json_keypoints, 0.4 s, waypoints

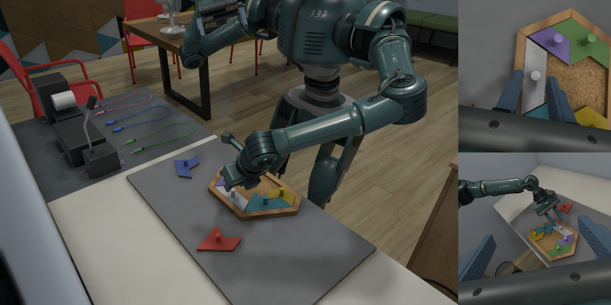R 355 -79 409, 44 80 -41, 81 -55 -20, 110. L 516 147 83, -8 -51 -85, -99 16 0, 31. Base. Camera 953 653 653, -52 -63 -57, -76 65 -2
{"right": {"points": [301.6, -175.0, 458.4, 302.4, -43.3, 422.5, 407.3, -115.4, 396.0]}, "left": {"points": [526.5, 208.7, 185.5, 491.0, 151.1, 83.1, 541.7, 142.6, 83.2]}, "base": [0.0, 0.0, 0.000]}

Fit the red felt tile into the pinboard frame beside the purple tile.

{"right": {"points": [301.7, -174.8, 458.4, 302.5, -43.2, 422.5, 407.4, -115.2, 396.0]}, "left": {"points": [527.3, 242.6, 186.9, 522.0, 169.2, 88.2, 574.6, 186.1, 88.3]}, "base": [-0.1, 0.0, 0.000]}
